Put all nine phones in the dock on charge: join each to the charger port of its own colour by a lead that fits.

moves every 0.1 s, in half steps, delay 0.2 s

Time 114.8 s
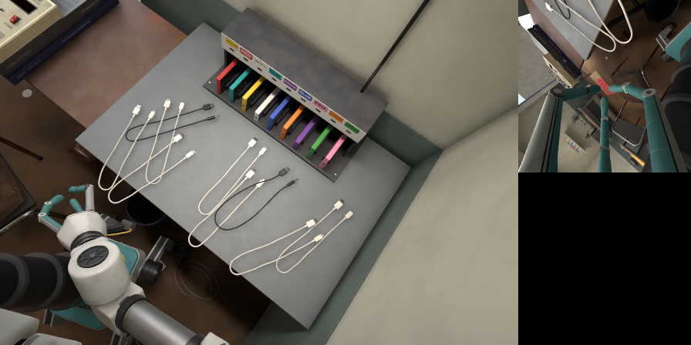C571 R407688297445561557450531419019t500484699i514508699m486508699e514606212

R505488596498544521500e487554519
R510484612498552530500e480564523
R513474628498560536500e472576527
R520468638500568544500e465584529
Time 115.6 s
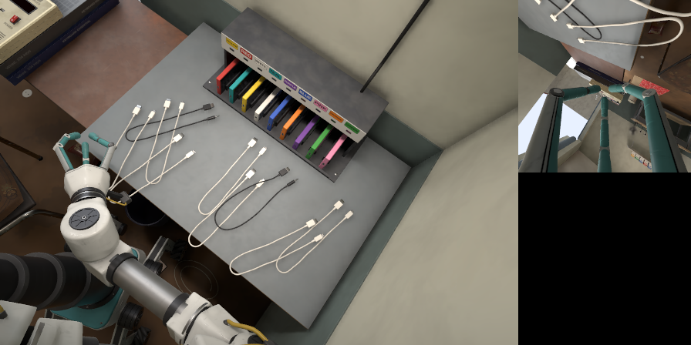C571 R415680337468544584406500465019t500484699i514508699m486508699e505631221

R569428642512592590500e421600544
R582428630516594597500e413598544
R592432615520596605500e405594547
R602438597524596610500e397590547
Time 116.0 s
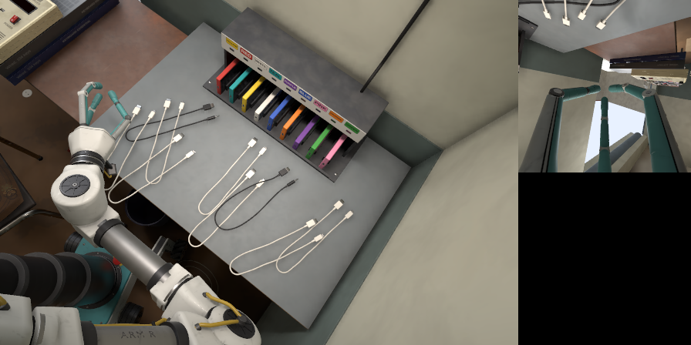C571 R427669361496530595411456510019t500484699i514508699m486508699e493647229

R607448579529596614500e391584549
R611460557534596615500e385576548
R609476537538598614500e383568549
R603490518539596612500e381558550
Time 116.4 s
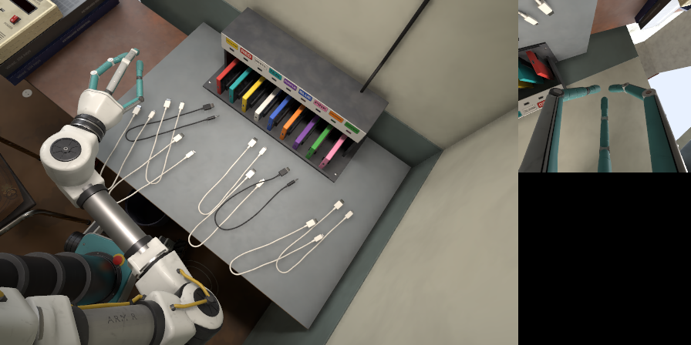C571 R444661374526524594457416533019t500484699i514508699m486508699e481658236

R594506500540596607500e381550548
R583520484540594601500e384542545
R569532471540592593500e388534543
R556542463537588585500e393526540
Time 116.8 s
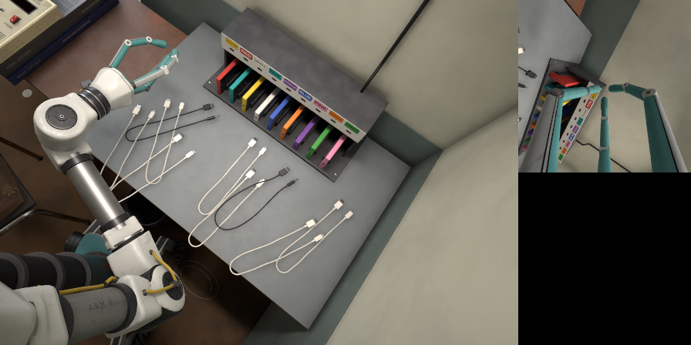C571 R463660376556530577528405516019t500484699i514508699m486508699e462668244

R541548457535584575500e398518536
R526550455530580568500e406512534
R516550454526574559500e415508531
R506546457521566550500e425504528
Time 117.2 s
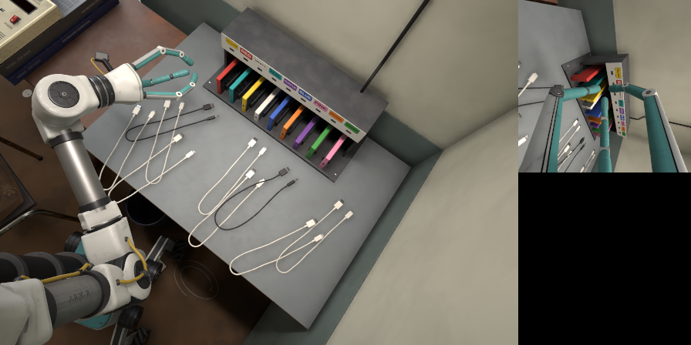C571 R474669368571548552568433470019t500484699i514508699m486508699e441673252

R499540461518556541500e436502523
R494534464514546533500e447500518
R493526471509536524500e460500514
R494518479507526517500e474498510
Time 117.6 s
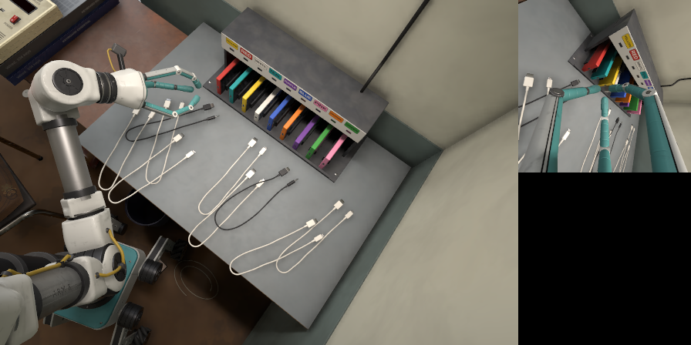C571 R475677360571561534567455441019t500484699i514508699m486508699e430674256

R494510487505516509500
hold
R497500497501504502500
hold
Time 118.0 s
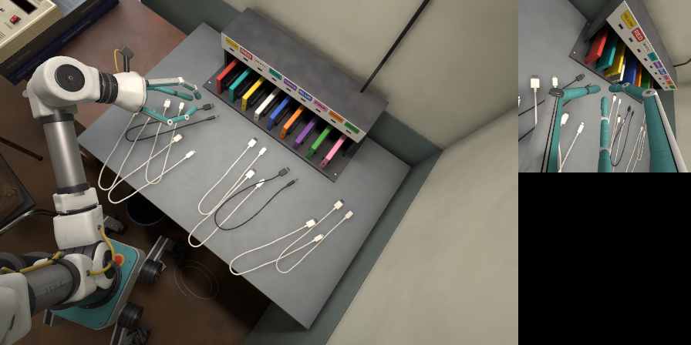C571 R474680357570565528563462432019t500484699i514508699m486508699e427673257

hold
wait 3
R499496496
R501496496
hold
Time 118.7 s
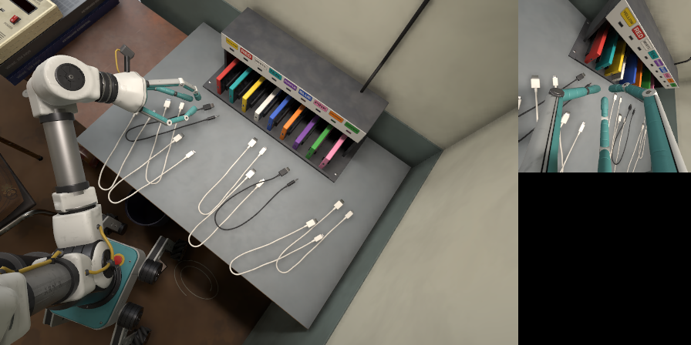C571 R474680357570566528562462431019t500484699i514508699m486508699e426673257

hold
R498498499
hold
hold
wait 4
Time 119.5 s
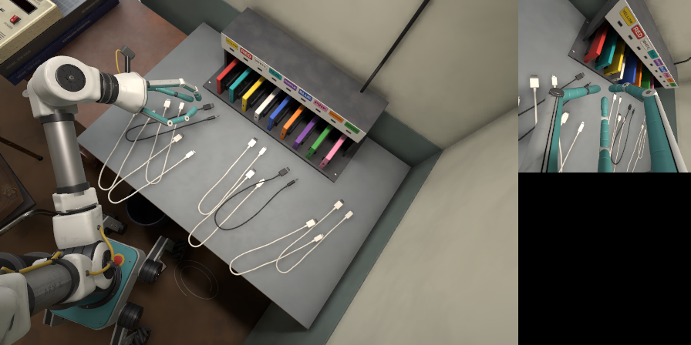C571 R474680357570566528562462431019t500484699i514508699m486508699e427673257

hold
R492512500
R486532502
R482562503
R484582503e499506469
R487586500e505506467
R491576498
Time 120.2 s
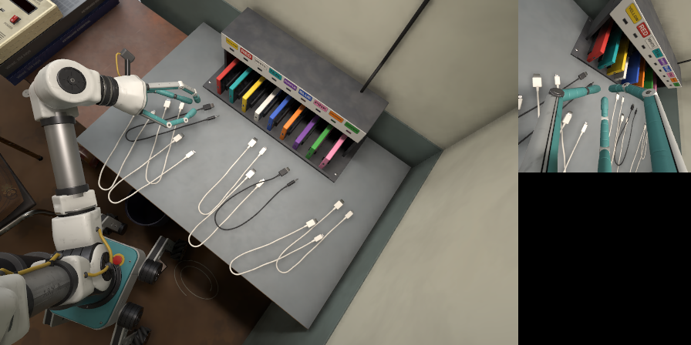C571 R473686357570566528562462431019t500484699i514508699m486508699e425674254

R494554500
R496536499
hold
hold
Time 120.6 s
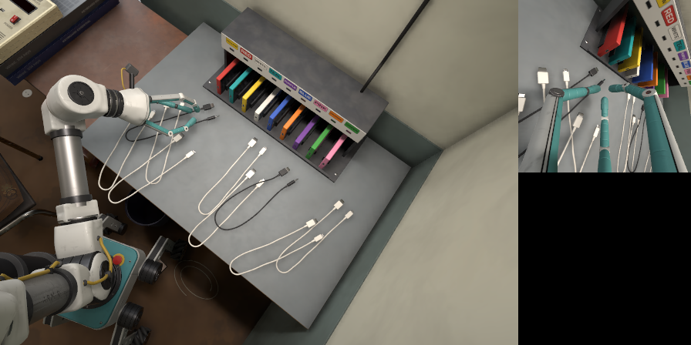C571 R472697357570566527562462431019t500484699i514508699m486508699e426674252

hold
hold
hold
hold
hold
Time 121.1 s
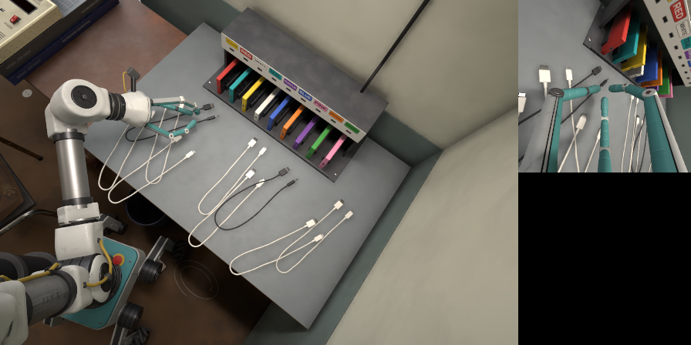C571 R472699357570566528562462431019t500484699i514508699m486508699e426675251

R494484479503492503500
R488470458506486507500
R481462420512476511500e522504383
R474462389515470516500e533496336
R469476365518464520500e545478293
R467490360518462520500e554456273
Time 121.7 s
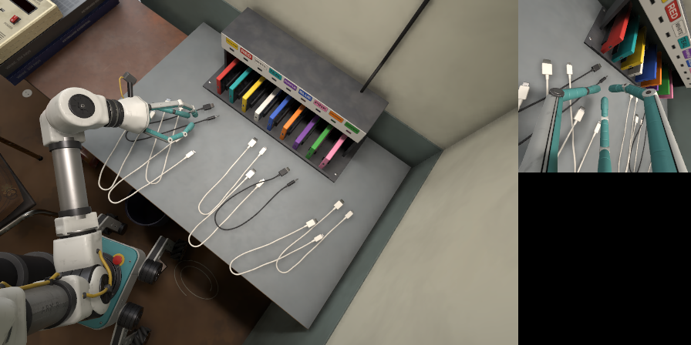C571 R470696353566567534568466435019t500484699i514508699m486508699e427675243

R468508376516468518500e552444295
R472520404512476513500e544440337
R479524437509486508500e527454392
R487520464e513470438
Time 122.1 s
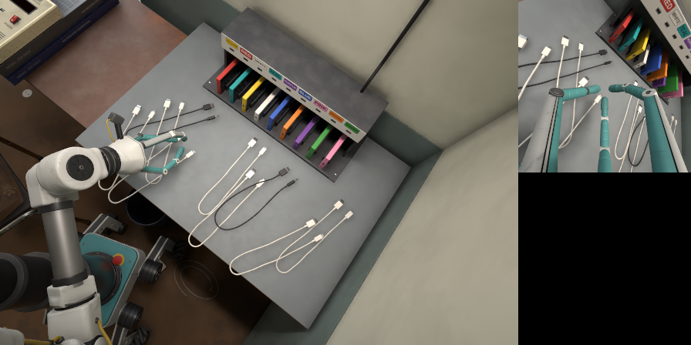C571 R464695333551569552582480447019t500484699i514508699m486508699e434670210

R493514483
hold
hold
hold
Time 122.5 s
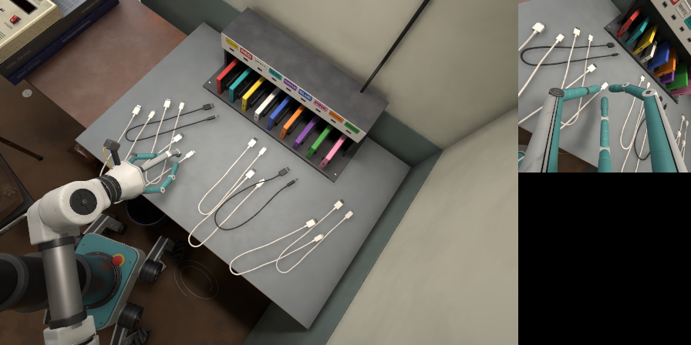C571 R462698325545568558586485451019t500484699i514508699m486508699e436664195

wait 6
R499500502
hold
hold
hold
hold
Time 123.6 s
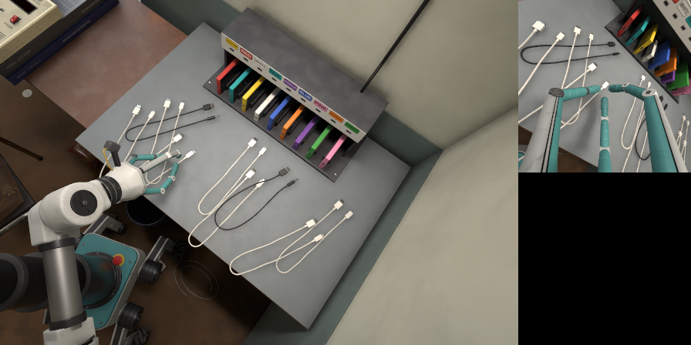C571 R462699325545568558586485451019t500484699i514508699m486508699e436665196

R506500507500498500500t500505500i496498500m504498500
R515504514
R528510525498496501500i496498500m504498500
R534518530498496501500t500504499i495497498m505497498
R536526531498496501500t500501500i499499500m501499500
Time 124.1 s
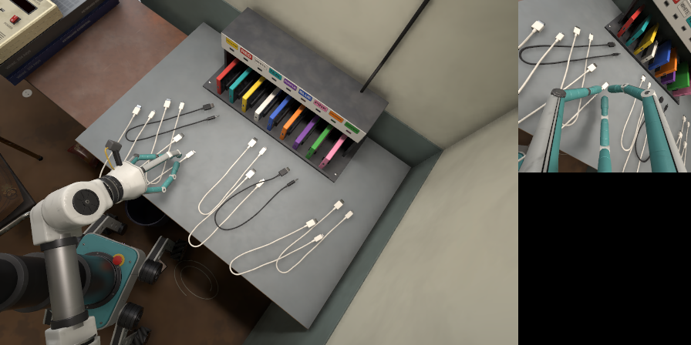C571 R463699326544568558586485452012t500488699i511506699m489506699e437665196

R531534528500494500500e536500515
R522536519e529496506
R512530511500496500500t500499500
R504524505
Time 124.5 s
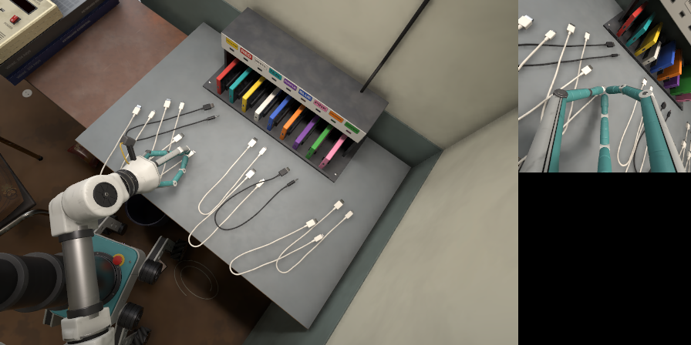C571 R468703331543569558587485454007t500490699i509505699m491505699e441666200

R499518502
R498512501
hold
hold
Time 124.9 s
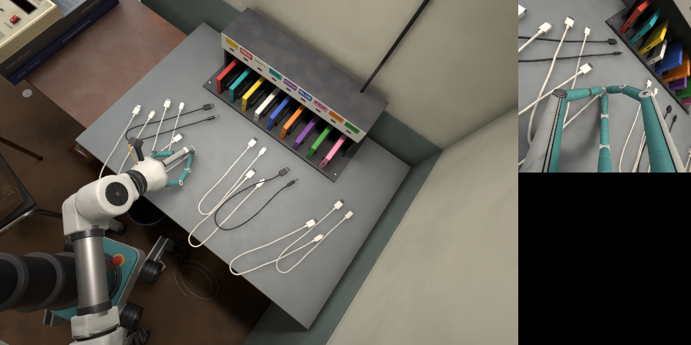C571 R470708332542569559588485455008t500489699i509505699m491505699e443665200

Rt500499501
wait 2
R498502501495500497500t500496501i503502500m496502500
R497502503494500495500t500495501
R495502506492500494500t500495501i502501500
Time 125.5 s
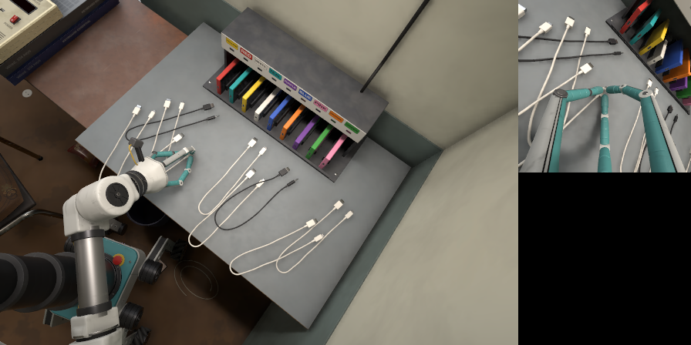C571 R470708332542569559588485455009t500490699i510505699m490506699e443665200

R492504507491500492500t500495501m499500500
R490504507490500486500m499500501
R489504505488500481500
R489502505489502476500e487512527
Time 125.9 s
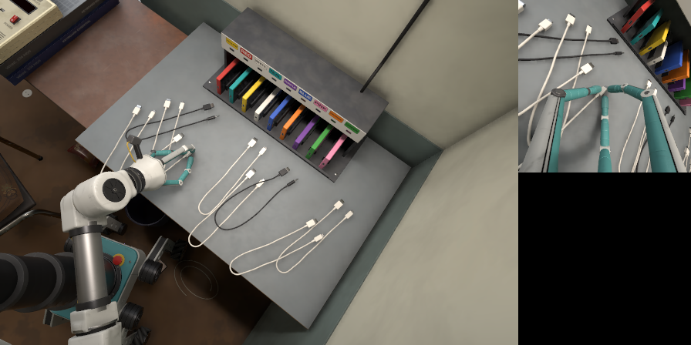C571 R469708333545570556587479456015t500485700i512507699m489508699e442667203

R490502503490502474500
R490506501497502474500t500501500
R489508499503500476500
R491508498503500482500
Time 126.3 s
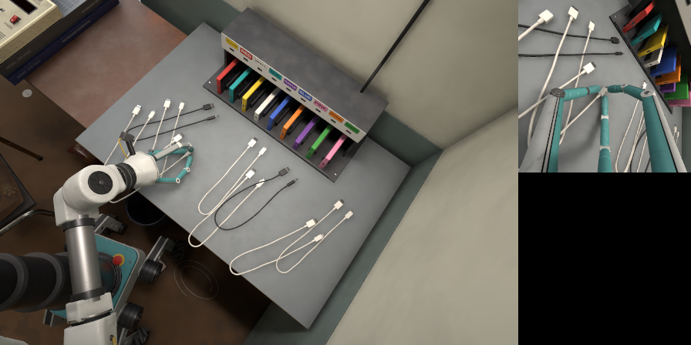C571 R469708333554566552583466457015t500485700i512507699m488507700e440669207

Rm500499500
Rt500499500
R498504499499500498500t500502500i498499500m503498500
Rt500504500i496498500m505497500
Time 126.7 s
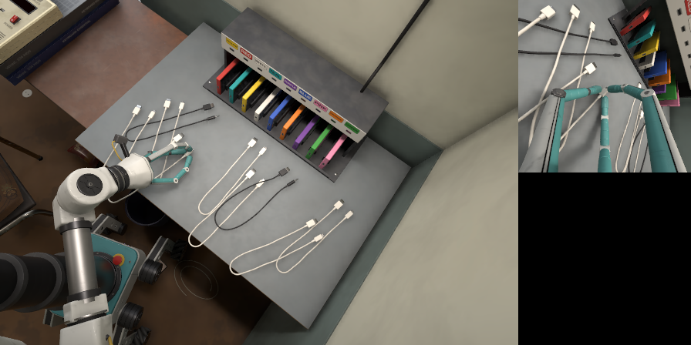C571 R468708333559561554581460456014t500487699i512507699m488507700e438669206

Rt500504500
Rt500499500i496498500m500499499
Ri496498500
Rt500501500i499500500m502498499
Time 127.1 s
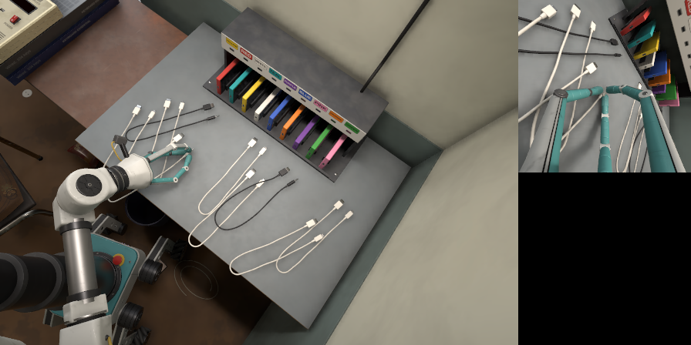C571 R468709333559560554581460456007t500490699i508505699m491506700e438669206

Rt500505499i495497498m508495498
Rt500509497i490494495m513493495
hold
Ri491496496m509493496
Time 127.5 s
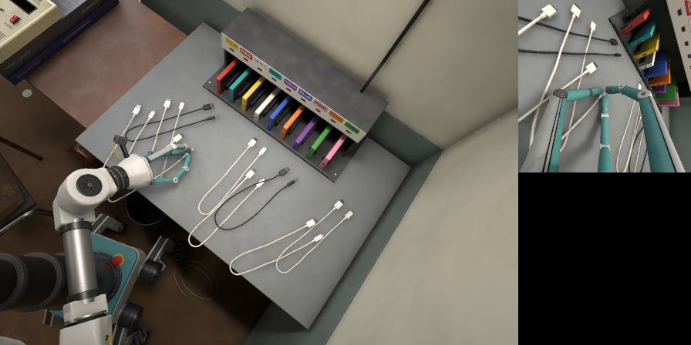C571 R468709333559560554581460456004t500491699i507503699m493505699e438669206

Rm507492497
Ri490497497
hold
hold
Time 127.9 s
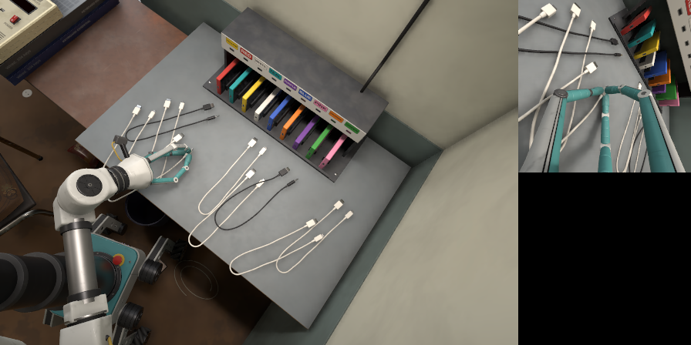C571 R468709333559560554581460456003t500491699i507503699m494506699e438669206

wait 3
R498496501m507491497
R498492501
R498484501
R498478501t500505499i495499498m505493497
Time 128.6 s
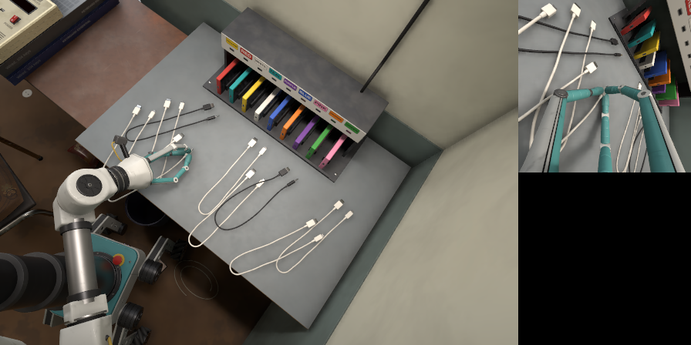C571 R468709333559560553581460456003t500491699i506503699m493505699e438669206

R498474501i497499499m506493497
R498474501i498499499
R498478501
R498482501
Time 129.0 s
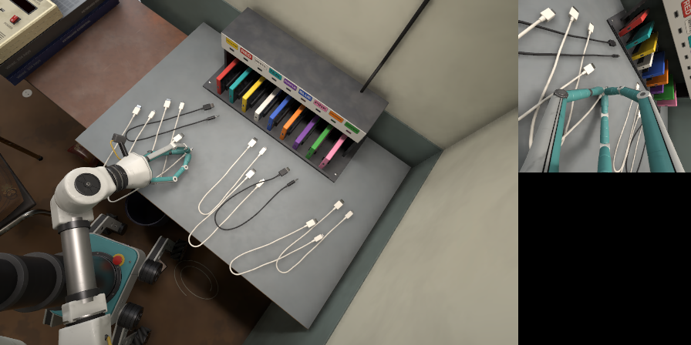C571 R468706333559561553581460456003t500491699i504503698m492504700e438669206

hold
hold
hold
hold
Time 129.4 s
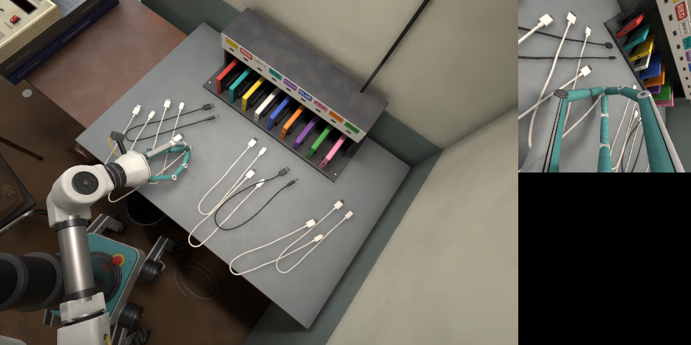C571 R468703333559561553581460456003t500491699i505503698m492504700e438669207

hold
Rt500506498i499498500
hold
hold
hold
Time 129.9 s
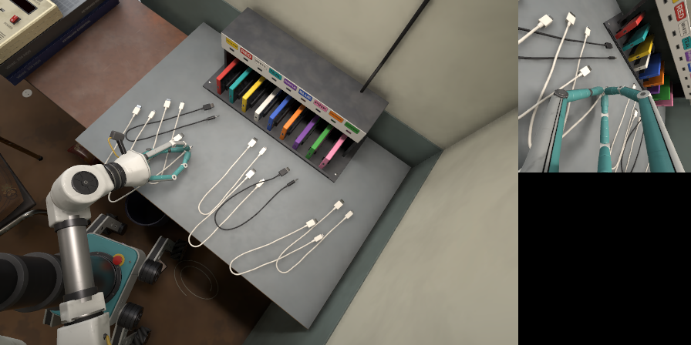C571 R468703333559560553581460456003t500491699i505503699m492505700e438669207

R509484508503500497500t500509497i493496497m510490495e518500503
R524472518506498492500t500511496i492494496m512489494
R550466535512494484500
R573468549518490476500i493495497
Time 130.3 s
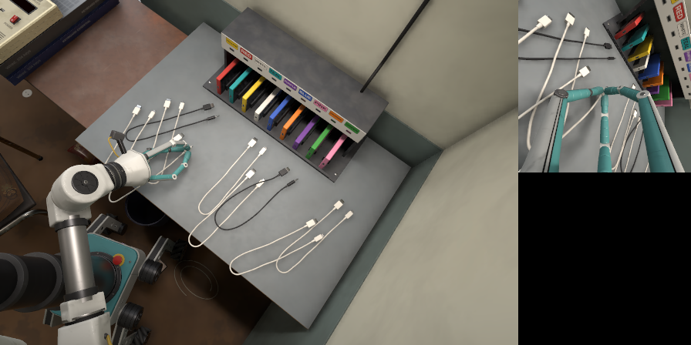C571 R469702334560559554580459456002t500491699i504502698m493504700e439669207

R589482563524488470500e571488515
R596496572526488467500e573488522
R596512578527486465500e570490532
R590520580526486467500t499511495i494496497m512488493e563492544
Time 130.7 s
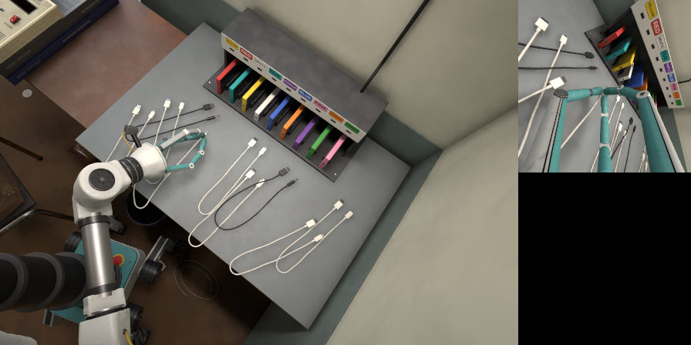C571 R483697344564543563576453455002t500491699i504502698m493504700e449668210

R576522574519488473500t499512495i493495497m513488493e551496547
R560518562513492481500i494496497e539498547
R539510547t499511496
R524504531t499511496i495496498
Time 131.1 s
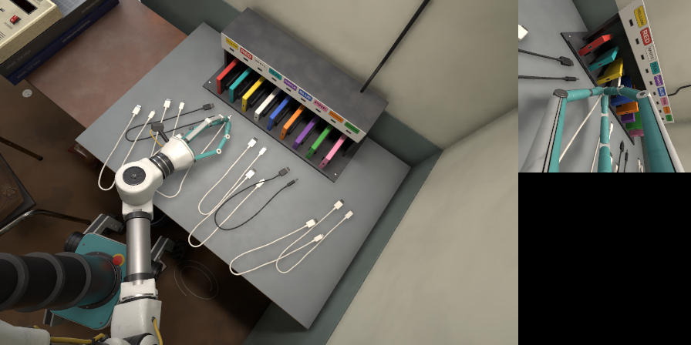C571 R496699356566525571570446454001t500491698i504502698m493504699e457667217

hold
R502498508502498499500
hold
hold
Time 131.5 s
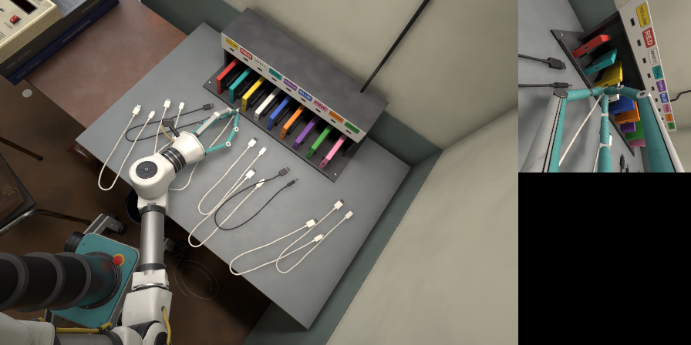C571 R500700360566523572570446453001t500491698i504502698m493504699e459668220

R498498499500500500500
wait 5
R497496497t499512495i496496498m513487493
hold
hold
